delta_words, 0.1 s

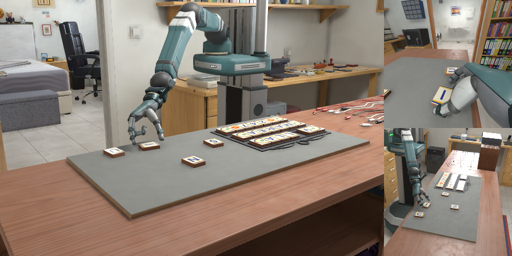R -138 344 1118, 31 74 -60, -89 0 -45, 47, tips 15 4 125, 15 89 125, 7 44 74. Base. Camera 384, 0 27 96, 100 1 0

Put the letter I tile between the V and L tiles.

R down 3 tipaway 0 open 1t500500500m500500500 B500500500
